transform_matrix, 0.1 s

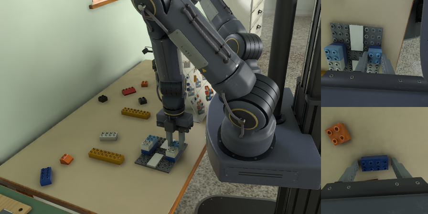R 434 -517 19, 0 0 -100, -21 -98 0, 80. L 277 69 45, 0 0 -100, -96 28 0, 30. Base. Camera 141 847 639, 20 -85 -49, -98 -18 -7
right matrix: 0.977 -0.213 -0.001 0.434 -0.213 -0.977 0.002 -0.517 -0.001 -0.002 -1.000 0.019; gripper: 0.080
left matrix: -0.282 -0.959 0.003 0.277 -0.959 0.282 0.004 0.069 -0.005 -0.002 -1.000 0.045; gripper: 0.030
base: 0.000 0.000 0.000

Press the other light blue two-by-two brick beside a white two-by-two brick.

right matrix: 0.977 -0.213 -0.001 0.434 -0.213 -0.977 0.003 -0.517 -0.002 -0.003 -1.000 0.019; gripper: 0.040
left matrix: -0.282 -0.959 0.002 0.277 -0.959 0.282 0.005 0.069 -0.006 -0.001 -1.000 0.044; gripper: 0.041
